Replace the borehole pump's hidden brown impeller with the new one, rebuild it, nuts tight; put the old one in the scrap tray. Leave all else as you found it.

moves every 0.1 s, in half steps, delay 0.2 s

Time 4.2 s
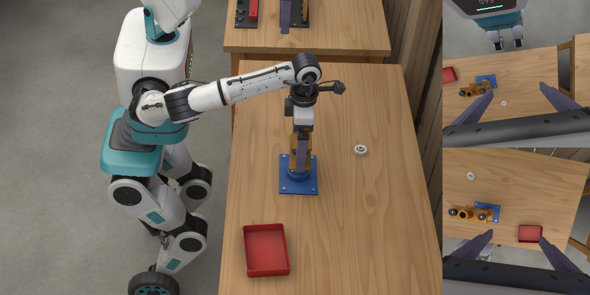C545 R542796540500600500494500400128e470749536 L541772657500600500506500600128e485731700

hold
R500494500 L500494500
R500480500e500482500 L500480500e500482500
R500464500e500464500 L500464500e500464500
R500454500e500456500 L500454500e500456500
R500454500e501456503 L500456500e501458498
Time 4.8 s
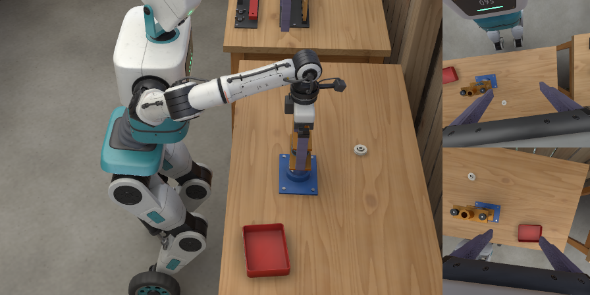C545 R542792540500600500494500400128e471748537 L541768657500600500506500600128e485730700

R500462500e500458500 L500462500e499458502
R500476500e497470497 L500474500e498464506
hold
hold
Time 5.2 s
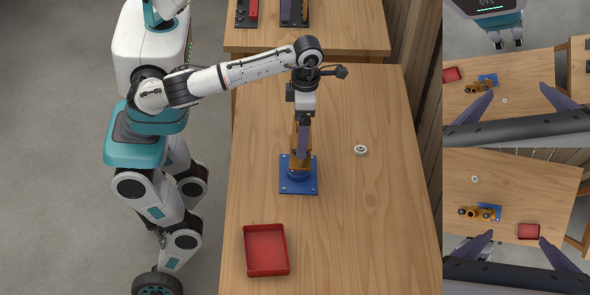C545 R542783540500600500494500400128e471738537 L541759657500600500506500600128e485721699

hold
hold
hold
B500500499
B500500493
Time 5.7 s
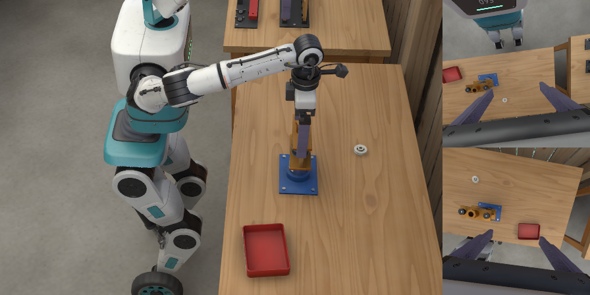C545 R542783540500600500494500400128e470737536 L541759657500600500506500600128e485718700

B501500484
B501500475
R499500497 B501500466
L499500497 B501500457
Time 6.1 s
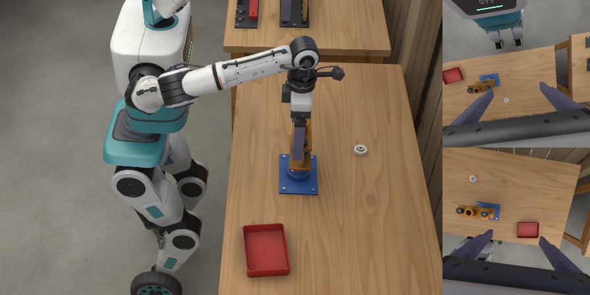C545 R539783537500600500491500400128e468737536 L541759654500600500509500600128e486719699

L499500497 B502500449
B502500443
R499500497 B502500437
R498500499 B502500431
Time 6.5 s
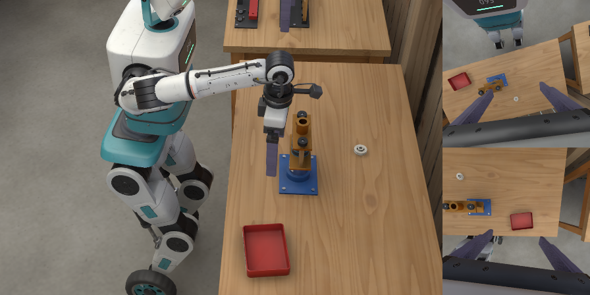C545 R523783522500600500477500403128e454737532 L541759638500600500523500597128e493719691

B502500427
L499500497 B502500424
R498500499 B503499421
B503499420
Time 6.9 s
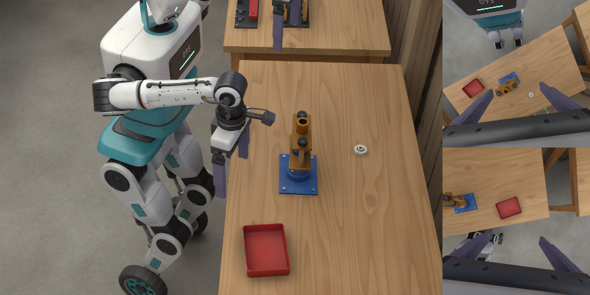C545 R494783506500600500457500410128e430737529 L537759615500600500543500590128e501719677

B503500420
B502500421
B502500423
B502500427
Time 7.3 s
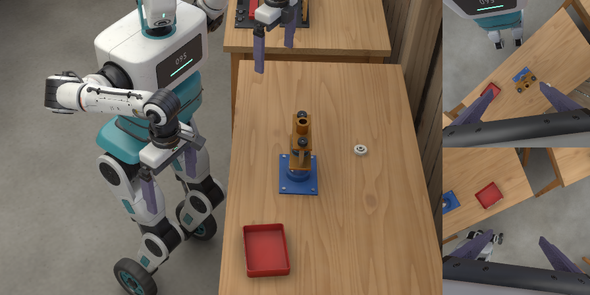C545 R458783494500600500436500423128e401737533 L526759589500600500564500577128e507719658

B503500431
R502500501 B503500436
L502500501 B502500443
R502500501 B501500450
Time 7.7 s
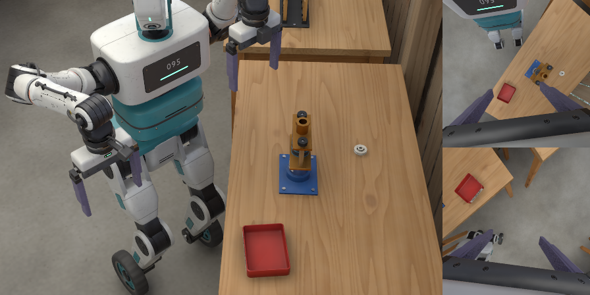C545 R424783492500600500421500439128e377737542 L512759569500600500579500561128e508719641

B501500457
B501500465
R503500499 L502500501 B501500474
B501500483
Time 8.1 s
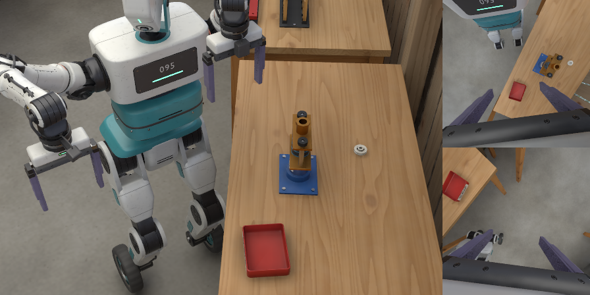C545 R402783494500600500412500452128e361737552 L500759558500600500588500548128e507719629

R504498500 L504500501
L502500501
R502500501
hold
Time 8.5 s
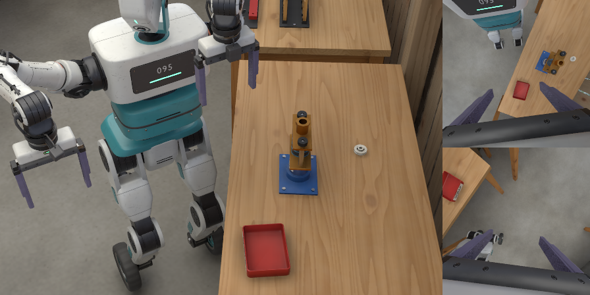C545 R396783495500600500410500455128e357737556 L497759556500600500589500545128e506719625

hold
hold
hold
L517512507500490500460
L533524515500480500460e541496523
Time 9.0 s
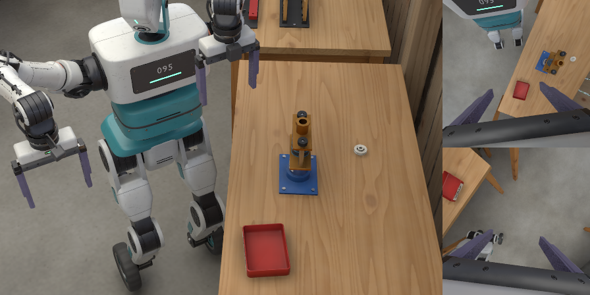C545 R397783495500600500411500455128e357737556 L497759556500600500589500545128e506719625

L548532521500472500460e562500529
L557538525500468500500e571506533
L561542526500466500500e571510533
L561542526500464500500e569516532
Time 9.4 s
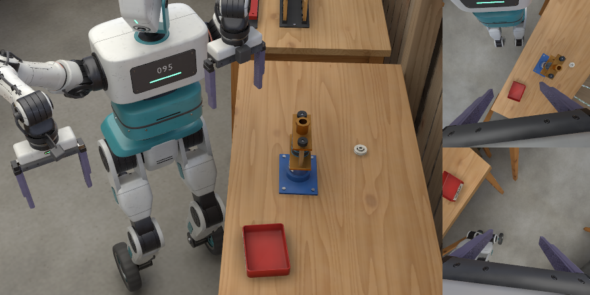C545 R396783495500600500411500455128e357737556 L503763558500600500583500556128e514718629

L561542526500464500500e568522529
L561542526500466500500e567526527
L561542526500466500460e565530526
L561540526500464500460e561532526
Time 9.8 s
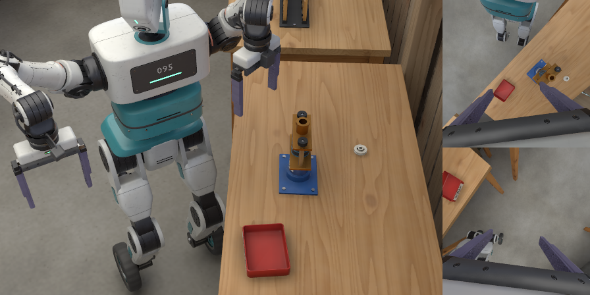C545 R396783495500600500411500455128e357737556 L516773564500600500564500576122e529721636

L561542526500464500460e554532526
L561542526500464500460e550534526
L561542526502466501477e543530528
L561542526502466501500e540532529
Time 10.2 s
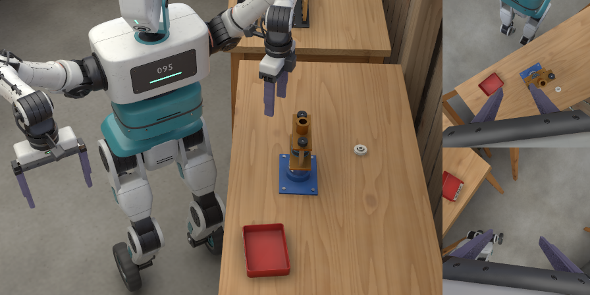C545 R397783495500600500411500455128e357737556 L530782570500600499542501591063e543728643

L559546525500464500500e540536529
L555552524501464498500e536536527
L546554520501466498500e534538522
L533554515500466500500e529536518
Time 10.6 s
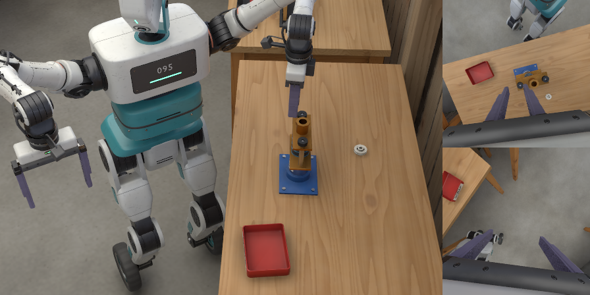C545 R397783495500600500411500455128e357737556 L543792576499600500515500599040e553736649

L520552508500468500500e521526513
L511544504500470500500e517524505
L504524501500456500500e511518500
L500508500500440500500
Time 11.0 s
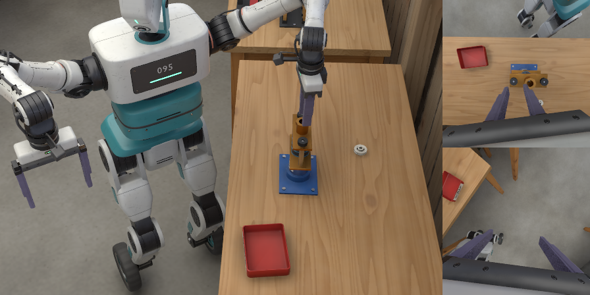C545 R397783495500600500411500455128e357736556 L551803579500600500489500599040e559743653

L498500499500432500500e500502500
L500498500500436500500
L502500501500460500500e504506500
hold
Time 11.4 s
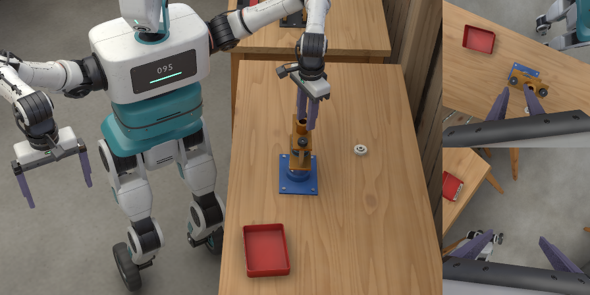C545 R396783495500600500411500455128e357737556 L551807579500600500450500587040e560746654

hold
hold
L496518494
L493536486
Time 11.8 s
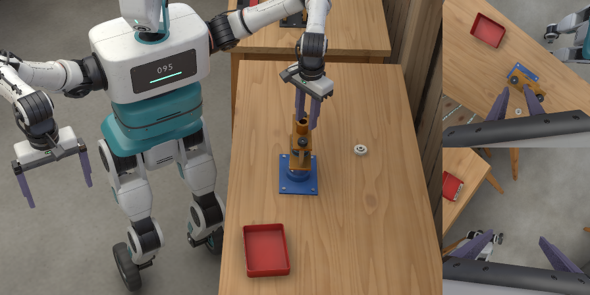C545 R397783495500600500411500455128e357736556 L552807579500600500436500577040e561746654

L494550487
L496558490
L498556495e516532493
L499544497
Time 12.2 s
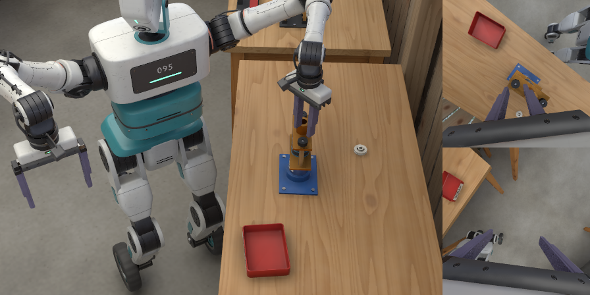C545 R397783495500600500411500455128e357736556 L550814577500600500436500577040e562748651

L500524500
hold
L500500500
L500500500500500500460
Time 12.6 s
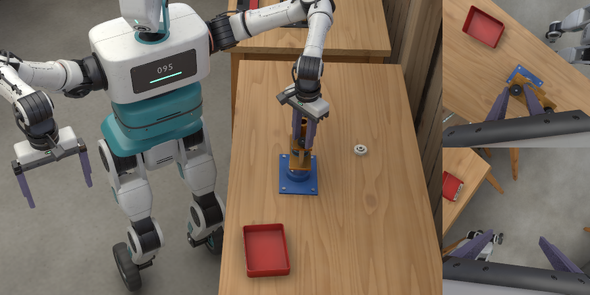C545 R397783495500600500411500455128e357736556 L550823576500600500436500577040e564753650

hold
hold
hold
L500500500500492500500
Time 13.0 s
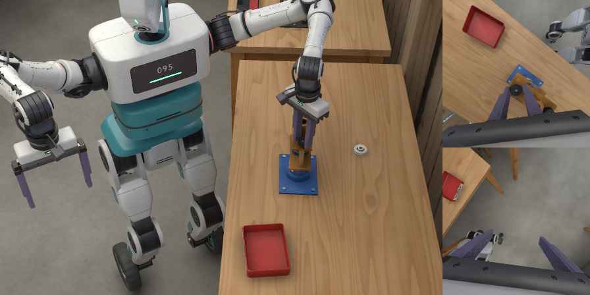C545 R397783495500600500411500455128e357736556 L550823576500600500436500577029e564753650

L500500500500456500500
L500500500500418500500
L500500500500400500500e500502500
L500500500500396500500
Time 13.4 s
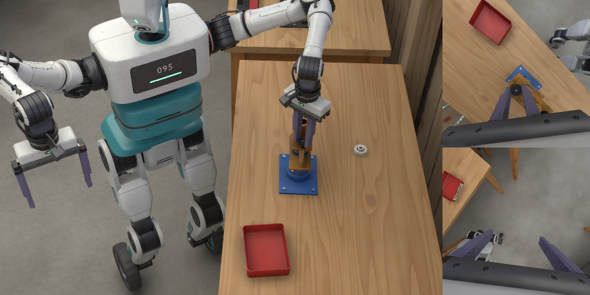C545 R397783495500600500411500455128e357736556 L550823576500600500420500560029e564753650

L499500502500396500500
L499500502500396500500e502502501
L499500502500396500500
L499500502500396500500
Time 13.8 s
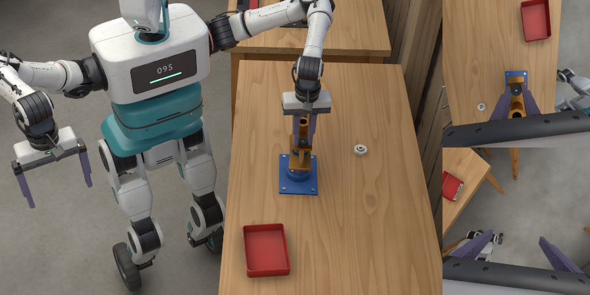C545 R397783495500600500411500455128e357737556 L550823576500600500401500486029e563752650

L499500502500396500500e502504501
L499500502500396500500
L499500502500396500500
L497500501500396500500e500500500
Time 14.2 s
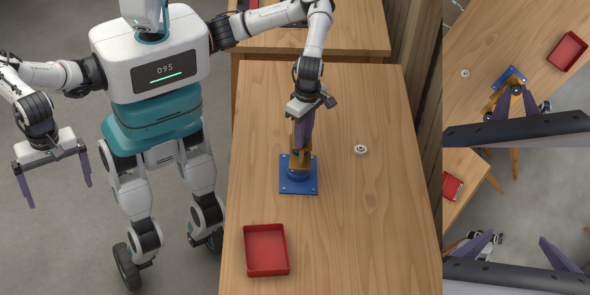C545 R397783495500600500411500455128e357737556 L550823576500600500440500420029e564753650

L497500501500396500500
L497500501500396500500
L498500499500396500500
L498500499500396500500
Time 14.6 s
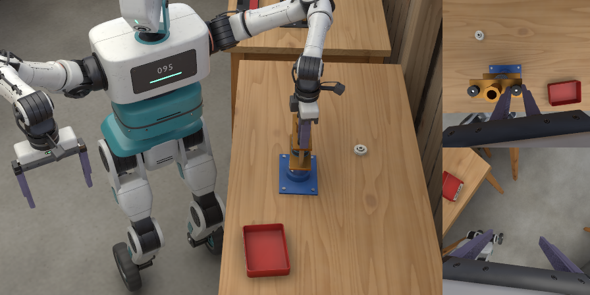C545 R397783495500600500411500455128e357737556 L550823576500600500514500401029e564752650

L498500499500396500500
L498502499500404500510
L498502499500440500509
L498502499500478500500
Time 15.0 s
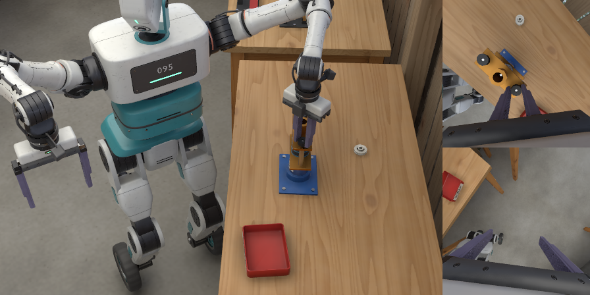C545 R397783495500600500411500455128e357737556 L550823577500600500580500440029e562750650

hold
L500500500
hold
hold
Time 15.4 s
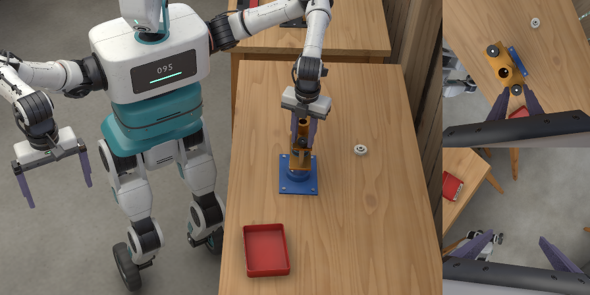C545 R396783495500600500411500455128e357737556 L550823576500600501590500455038e562749650

hold
L500500500500546500500
L500500500500592500500
L500502500500608500500e506512500
L500502500500608500500
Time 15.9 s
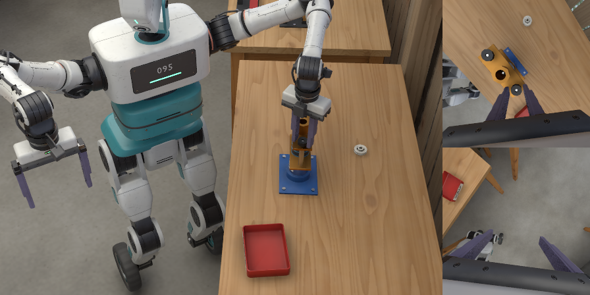C545 R396783495500600500411500455128e357737556 L550823576500600500576500435038e562750650

L500500500500608500500
L500500500500608500500
L500500500500608500500e506512500
L500500500500608500500
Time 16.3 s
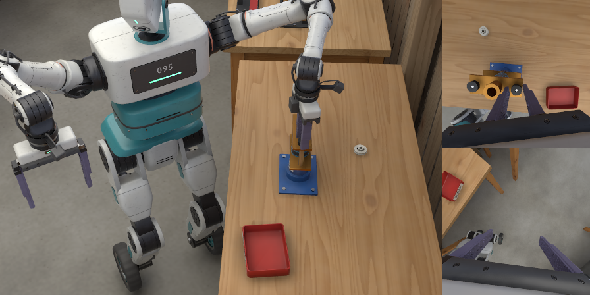C545 R397783495500600500411500455128e357737556 L550823577500600500505500400038e564753650

L500500500500608500500
L500500500500608500500e504510501
L500500500500608500500
L500500500500608500500
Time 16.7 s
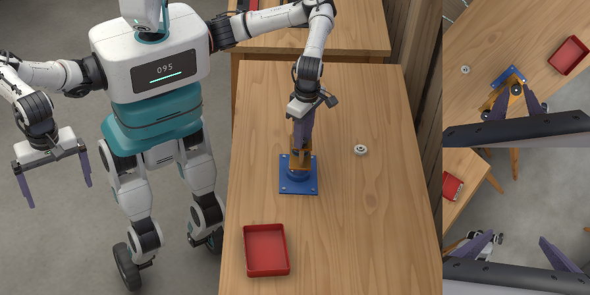C545 R397783495500600500411500455128e357736556 L550823576500600500430500428038e565757650

L500500500500608500500
L500500500500608500500e503508499
L500500500500608500500
L500500500500608500500
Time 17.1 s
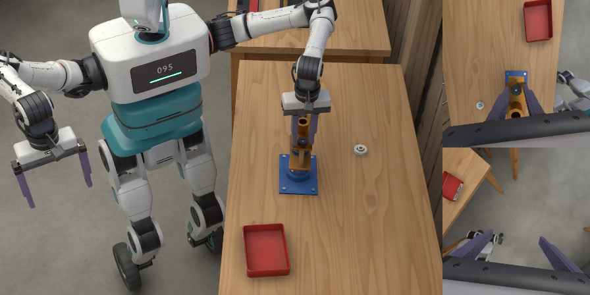C545 R397783495500600500411500455128e357736556 L550823576500600500400500502038e566759650

L500502500500608500500e503508499
L500500500500608500500
L500500500500608500500
L500500500500608500500
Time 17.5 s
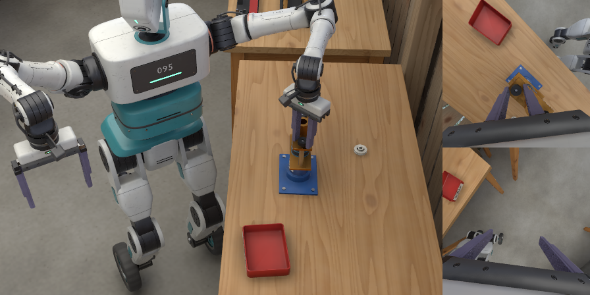C545 R397783495500600500411500455128e357737556 L550823576500600500434500575038e567761650

L500500500500608500500e501504498
L500500500500608500500
L498498499501610498500
L500500500501608498500
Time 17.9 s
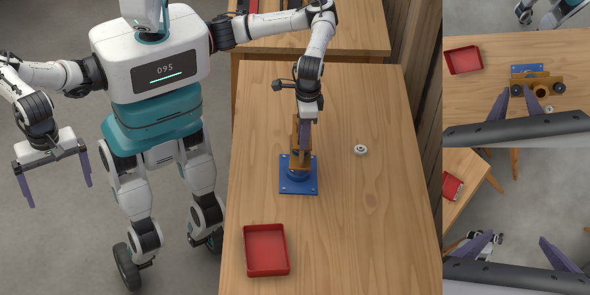C545 R397783495500600500411500455128e357737556 L550823577500600499510501600038e568763650

L500502500502608501500e501506496
L500500500500608500500
L500500500500608500500
L500500500500600500500
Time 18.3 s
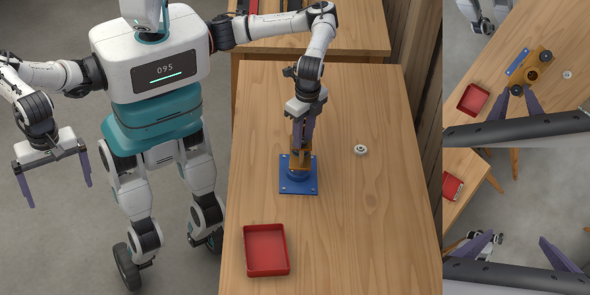C545 R397783495500600500411500455128e357736556 L550823576500600500580500561038e568765649

L500500500500564500500e499500497
hold
hold
L500500500500500500462
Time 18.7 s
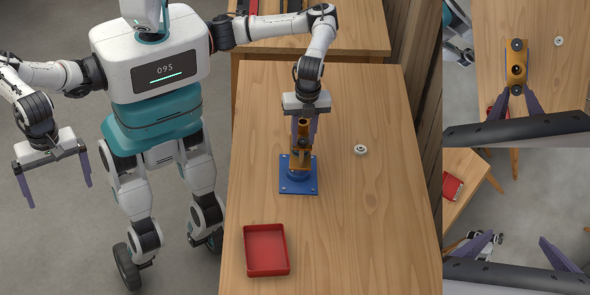C545 R397783495500600500411500455128e357737556 L550823577499600500600501506038e568767649

hold
hold
hold
hold
hold
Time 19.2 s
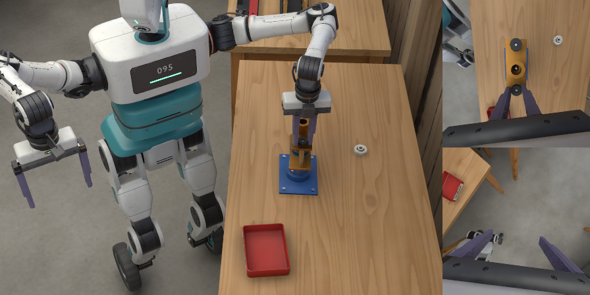C545 R397783495500600500411500455128e357737556 L550823577500600500600500506028e568766649

L500500500500492500500
L500500500500454500500
L500500500500414500500
L500500500500396500500e497490501
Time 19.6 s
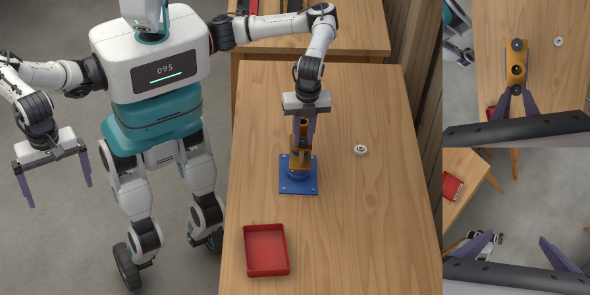C545 R397783495500600500411500455128e357737556 L550823577500600500599500513028e568766649

L500500500500392500500
L500500500500390500500
L500500500500390500500e497490501
L500500500500392500500
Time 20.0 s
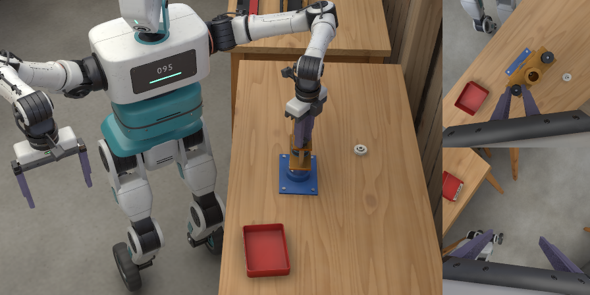C545 R396783495500600500411500455128e357737556 L550823576500600500562500579028e568765649

L500500500500392500500
L500500500500392500500e497490501
L500500500500392500500
L500502500500392500500
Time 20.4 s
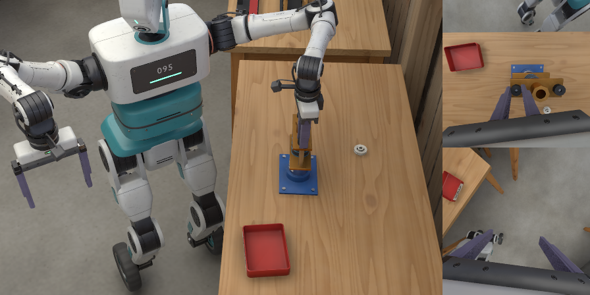C545 R397783495500600500411500455128e357737556 L550823576500600500484500599028e568763649

L500502500500392500500e497488503
L500502500500392500500
L500502500500390500500
L500502500500390500500e497490503
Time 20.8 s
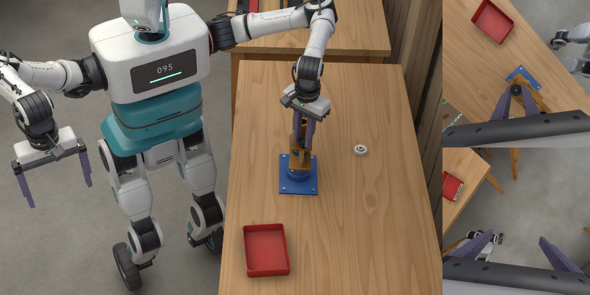C545 R397783495500600500411500455128e357736556 L550823576500600500417500556028e567761649

L500502500500392500500
L499502502500392500500
L499502502500392500500e495486502
L499502502500392500500
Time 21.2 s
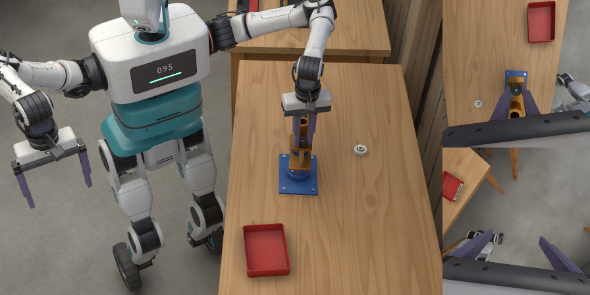C545 R396783495500600500411500455128e357737556 L550823576500600500403500477028e566759650

L499502502500392500500
L499502502500392500500
L497502501500392500500e493484502
L498502499500392500500
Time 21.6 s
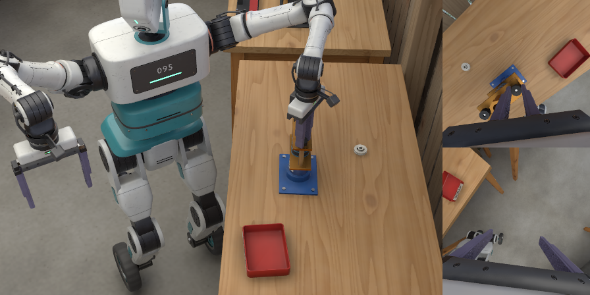C545 R397783495500600500411500455128e357737556 L550823576500600500451500413028e565756650

L498502499500392500500
L498502499500390500500
L498502499500390500500e492482503
L498502499498392499500
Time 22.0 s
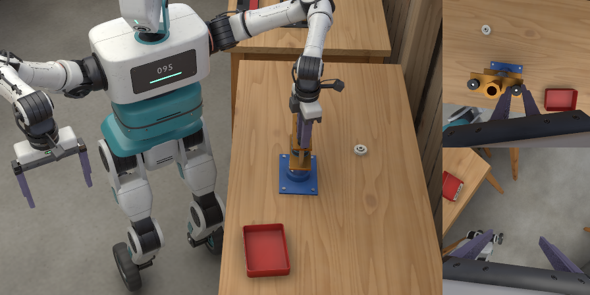C545 R397783495500600500411500455128e357737556 L550823576500600501530501405028e564753650

L498502499498400499511
L498502499500438500500
L498502499500478500500
hold
